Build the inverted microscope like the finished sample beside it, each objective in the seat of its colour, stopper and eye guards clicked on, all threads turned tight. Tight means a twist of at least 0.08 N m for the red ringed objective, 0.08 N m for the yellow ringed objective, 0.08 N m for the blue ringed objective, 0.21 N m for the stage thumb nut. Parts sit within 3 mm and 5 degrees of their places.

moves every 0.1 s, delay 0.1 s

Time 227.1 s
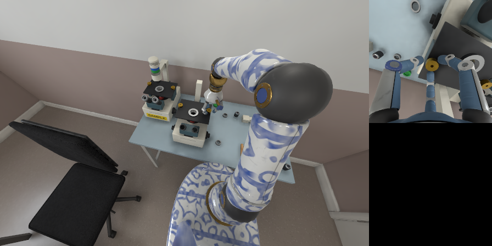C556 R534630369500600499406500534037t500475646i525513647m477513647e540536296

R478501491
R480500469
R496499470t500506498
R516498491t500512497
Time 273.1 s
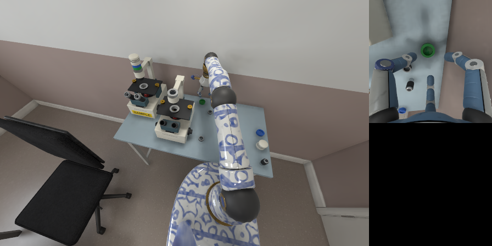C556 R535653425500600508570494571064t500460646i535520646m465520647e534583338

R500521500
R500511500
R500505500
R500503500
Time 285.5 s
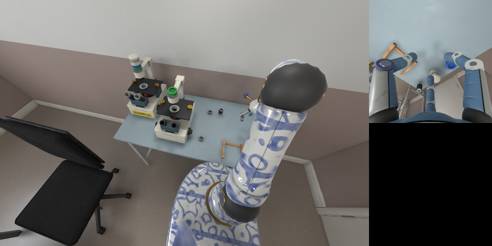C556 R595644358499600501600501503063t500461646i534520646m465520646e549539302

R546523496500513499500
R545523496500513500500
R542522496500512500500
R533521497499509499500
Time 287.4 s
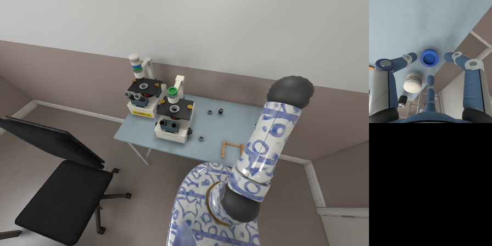C556 R623666355500600500597500475063t500461646i534520646m465520646e568557317

R499515499t500506499i493496499m507496499
R500509499t500501500i499499500m501499500
R500504500t500507499i491495498m509495498
R500501500t500498501i502501501m498501501
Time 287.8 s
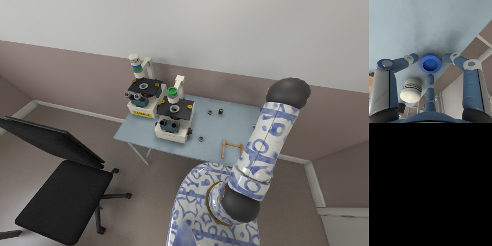C556 R623672354500600500597500475055t500464646i531518646m469518646e569559319

hold
Rt500501501i500500501m500500501
Rt500504500i496498500m504498500
Rt500505500
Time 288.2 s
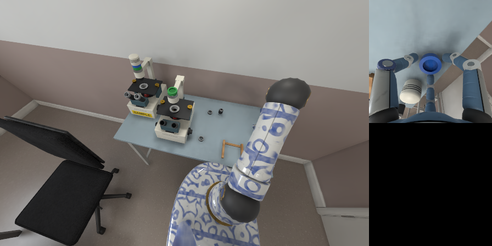C556 R623672354500600500597500475054t500465647i530517646m470518647e569559319

Rt500505500i496498500m504498500
Rt500505500i496498500m504498500
Rt500505500i496498500m504498500
Rt500504499i495497499m505497499
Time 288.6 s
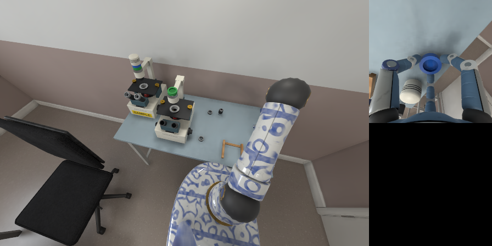C556 R623672354500600500597500475044t500470647i526515647m474516647e569559319

Rt500514494i483490492m517490492
Rt500523489i473484484m528483484
Rt500525488i469482481m531481481
Ri470482482m530482482
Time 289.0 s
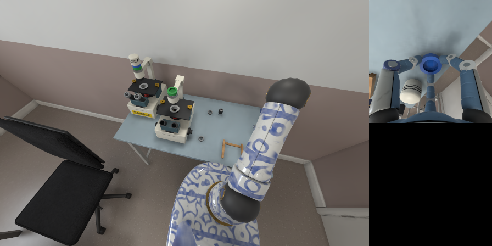C556 R623672354500600500597500475040t500473646i524514646m475515646e569559319

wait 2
R499493500
R497484501500499500500
R489475505500496500500
R479470509500494500500
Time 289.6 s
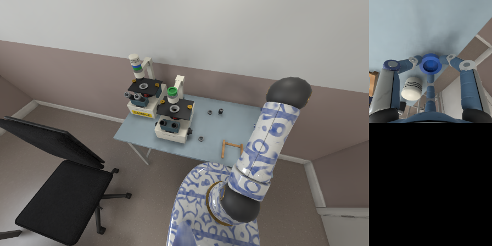C556 R622667355500600501597500476040t500473646i524514646m475515646e566555317

R468470513501491500500
R460472516501488499500
R457472518501487499500
R457473518501487500500
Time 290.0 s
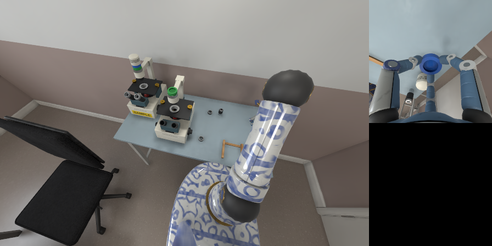C556 R607655361501600502600499491040t500473646i524514646m475515646e555547311

R457473517502487500500
R457473516502487500500
R456473514501487500500
R456473512501487499500
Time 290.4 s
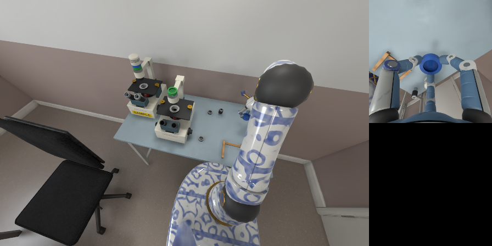C556 R590644368502600505600498509040t500473646i524514646m475515646e548542306

R456473511501487499500
R455473510501487499500
R456473510502487499500
R455472508502487499500
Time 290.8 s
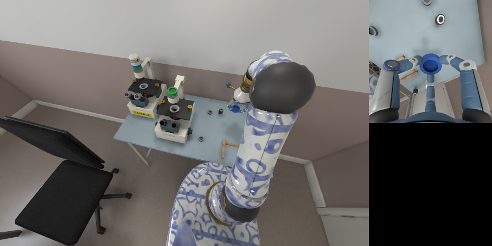C556 R568630374503600508595495531040t500473646i524514646m475515646e540536297

R455472506501487499500
R455473505501487499500
R455473502501487499500
R455472500501487499500
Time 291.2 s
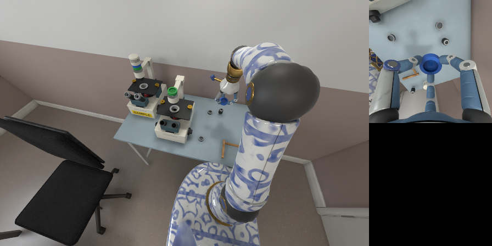C556 R551620377503599510588492547040t500473646i524514646m475515646e536534293

R454473499501487498500
R454473499501487498500
R455473498501487499500
R455473496501488499500
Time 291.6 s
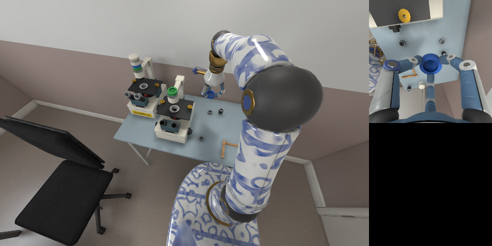C556 R530607377504599513577489563040t500473646i524514646m475515646e533533288

R455473495501488498500
R454473493501487498500
R454474492501487498500
R455474491501488498500
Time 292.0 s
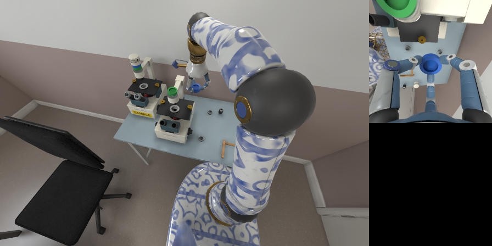C556 R510595375505599515562485577040t500473646i524514646m475515646e529532286

R456475491501488498500
R459477492501488498500
R468484494501491498500
R477493496501494499500
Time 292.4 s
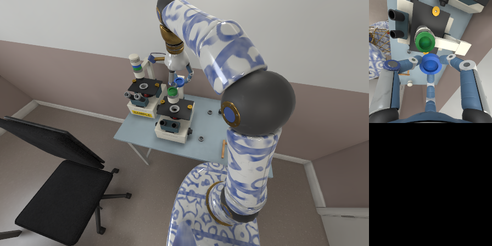C556 R491584371505598518547482587040t500473646i524514646m475515646e523534288

R488500498500497500500
R497504499
R500504500
R500503501
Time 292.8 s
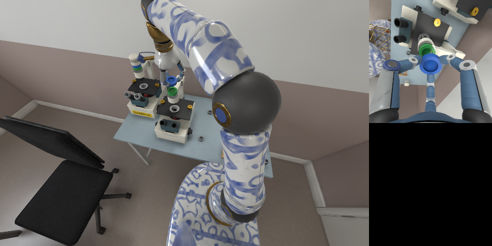C556 R484583370505598519541481589040t500473646i524514646m475515646e521535288

hold
hold
hold
R501507499
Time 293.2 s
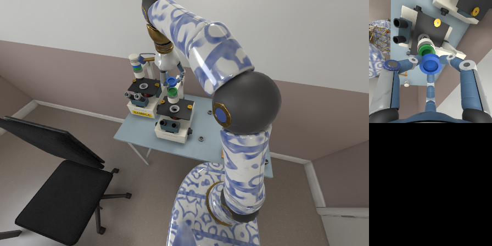C556 R484584370505598519542481589040t500473646i524514646m475515646e521535289

R501514499
R500516500500499501500
R500515500i470483483
R501512500
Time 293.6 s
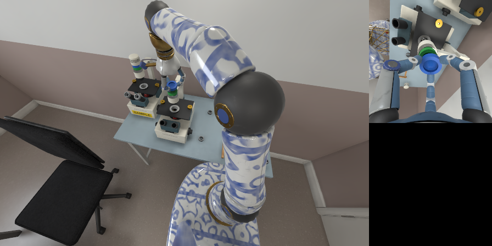C556 R484590370504598518541481589040t500473646i524514646m475515646e522534288

R500508500e497500497
R500505499
R499504497
R500503497499500500500
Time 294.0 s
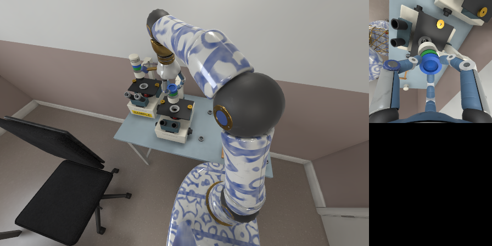C556 R484593370504598519541481589040t500473646i524515646m475515646e521534287

R500502498497500501500
R500502501494500502500
R501503503491500502500
R501503504491500502500
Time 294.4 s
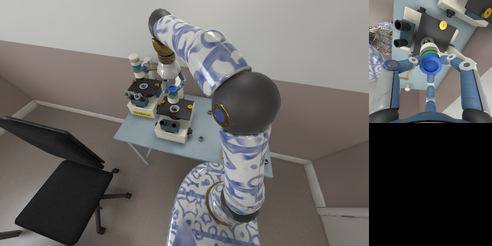C556 R484594369502599512541488590040t500473646i524515646m475515646e521535288

R501504504493500502500
R501505503496500501500
R500506502498500500500
R500506502
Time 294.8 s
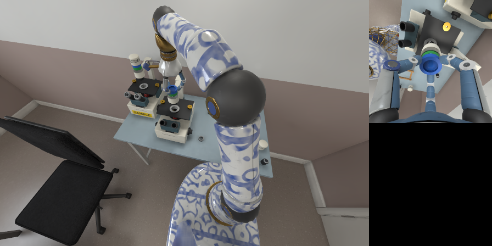C556 R484594370500600504541496591040t500473646i524515646m476515645e519537294

hold
hold
R500503501
R500502500t500518493i477487489m523487489
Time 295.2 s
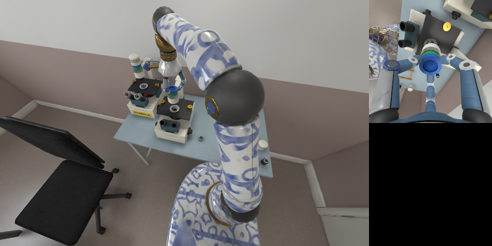C555 R484595370500600504541496591040t500472646i524514645m476514645e519538295

R500502500t500506498i492495497m509495497
Rt500499500i500500501m500500501
Rt500499500i501501500m499500500
Rt500499500i501501500m499501500
Rt500498500i501501500m498501500
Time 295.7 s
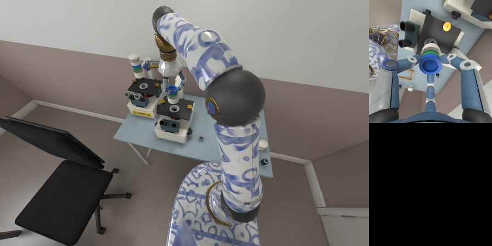C556 R484595370500600504541496591045t500470646i526515646m473516646e519538294

Rt500494500i505503500m496502500
Rt500491500i508504500m493504500
Rt500494500
Ri503502500m496502500
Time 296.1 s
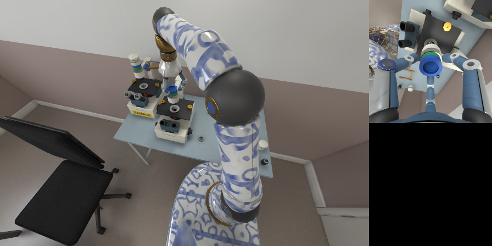C556 R484595370500600503541497591060t500462646i533519646m467519646e519538294

hold
hold
R500493500
R501485500500501500500
R507480499500502500500
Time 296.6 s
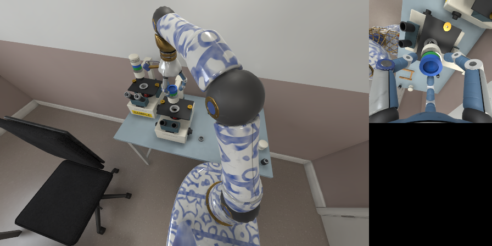C556 R484594370500600504541497591062t500461646i533520646m466520646e519538294

R514480499500504500500t500497500i503501500m498501500
R525491500500508500500
R534505502499512500500
R542516502499514501500
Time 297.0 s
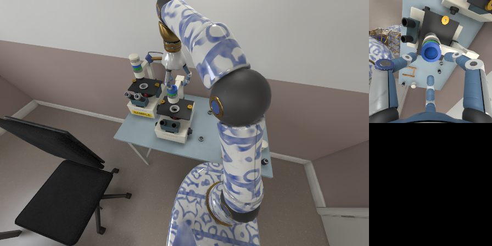C556 R491587370500600504548497588065t500459646i535520646m465520646e522536293

R546522502500515501500
R547523501500515500500m499500501
R547523500500515500500
R546524499499516500500
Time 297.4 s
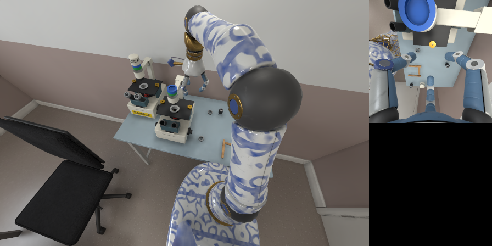C556 R510596370500600503566498575067t500459646i536521646m464521646e528533289

R547523497499516500500
R546523496500515500500
R546523494500515499500
R546523493500516499500
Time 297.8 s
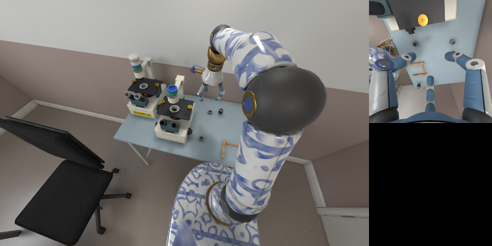C556 R531607369499600502582499557067t500459646i536521646m463521647e533532287

R546524493500516500500
R546523491500515500500
R545523488500515500500
R544523485499515500500
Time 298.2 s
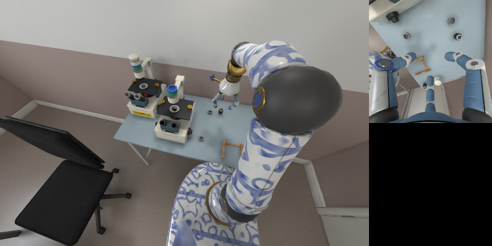C556 R554619365500600502594500533067t500459646i536521646m463521647e538532287

R544523484499515499500
R544523484500515499500
R543522482500515500500
R543522481500515500500
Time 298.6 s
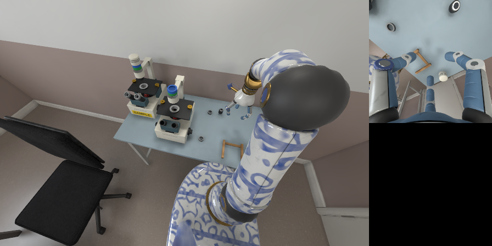C556 R571628358500600501599500513067t500459646i536521646m463521647e541532289

R543523480500515499500
R542522479500514499500
R541522477499514500500
R541522476499514500500
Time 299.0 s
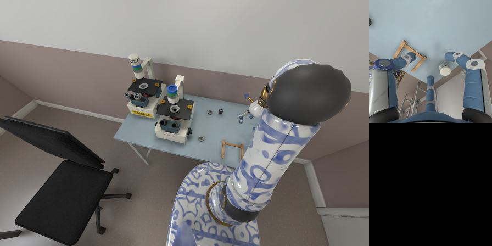C556 R590638349500600501600500491067t500459646i536521646m463521647e547534293

R541522476500514499500
R539521476500514499500
R537520477500513499500
R529518483500510499500e514511513
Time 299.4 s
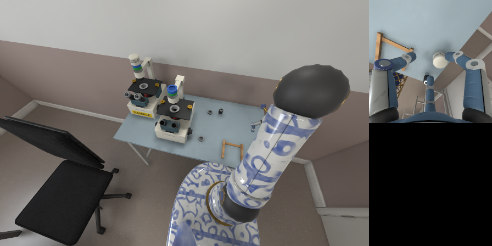C556 R607648338499600500595501469067t500459646i536521646m463521647e554538298

R519516488500507500500
R510512494500504500500
R504508498
R500505500
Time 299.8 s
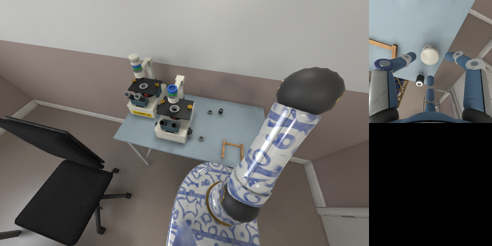C556 R617655332499600500591501458067t500459646i536521646m463521647e560542303

hold
R500501500
hold
hold
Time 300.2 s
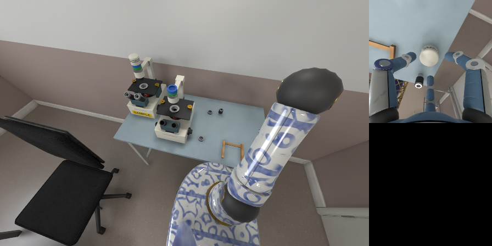C556 R617656332500600500591501458067t500459646i536521646m463521647e560542303

hold
R499507498
R498515497
R498519498
R498520499t500501501i499499501m502499500
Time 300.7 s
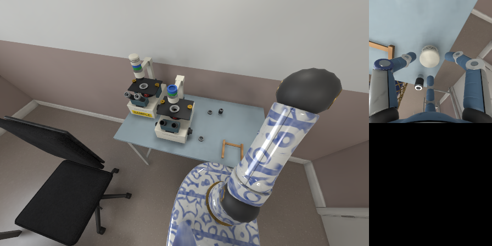C556 R616660332500600500591501458067t500459646i536521646m463521647e561543305

R499516499t500506499i493496499m508496498
R500510500t500501500i499499500m502499499
Rm499501500
hold
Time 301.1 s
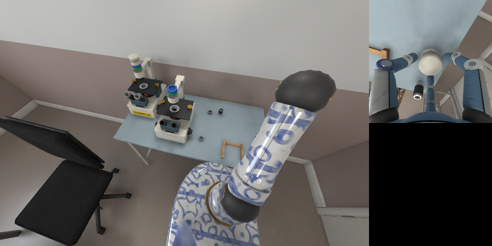C556 R616667331499600500591501458059t500462646i532519646m468518646e564546307

Rt500502500i498499500m502499500
R500500500t500505500i496498500m504498500
hold
Rt500504500i496498500m504498500
